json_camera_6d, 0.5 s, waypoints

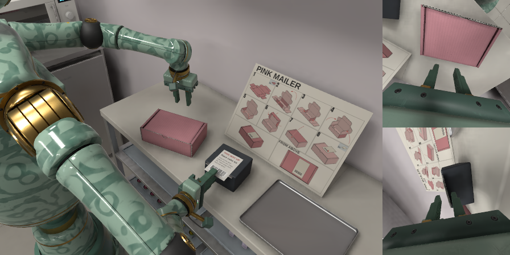R 66 151 902, 63 -47 63, -5 78 63, 25. L -31 -100 1074, 7 68 73, -90 -28 34, 36. Base. Camera 775, 0 -76 -65
{"right": {"position": [0.066, 0.151, 0.902], "rotation": [0.778, 0.422, -0.465, -0.047, 0.778, 0.626], "gripper": 0.025}, "left": {"position": [-0.031, -0.100, 1.074], "rotation": [-0.432, 0.682, -0.590, -0.899, -0.278, 0.337], "gripper": 0.036}, "base": [0.000, 0.000, 0.000]}

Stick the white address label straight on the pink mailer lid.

{"right": {"position": [0.075, 0.144, 0.911], "rotation": [0.778, 0.423, -0.465, -0.045, 0.775, 0.630], "gripper": 0.025}, "left": {"position": [-0.030, -0.100, 1.074], "rotation": [-0.432, 0.682, -0.590, -0.899, -0.278, 0.337], "gripper": 0.036}, "base": [0.000, 0.000, 0.000]}
